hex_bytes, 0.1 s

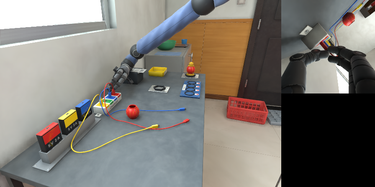R -155 323 817, -27 21 -94, 64 -69 -33, 0, tips 0 -9 159, 15 7 161, -15 10 159. Base. Camera 397, -1 40 91, 100 3 0

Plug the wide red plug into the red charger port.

800800800800800800E268007D98038008327FA800817801800800800
